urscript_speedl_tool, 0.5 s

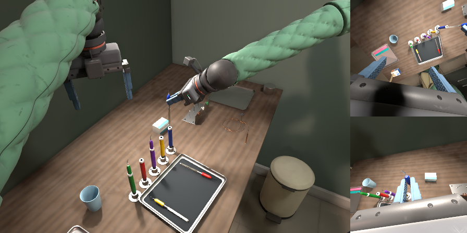R -21 459 651, -73 62 29, 39 3 92, 11. L -175 305 443, 0 100 0, 95 0 31, 110. Camera 731, -1 63 77, 100 2 0

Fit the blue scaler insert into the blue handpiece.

speedl(in_tool([-0.010, 0.005, 0.011, 0.00, 0.02, -0.04]), a=5) # right
rq_move(255) # right
speedl(in_tool([0.001, 0.001, 0.000, 0.00, 0.00, 0.00]), a=5) # left
rq_move(0) # left
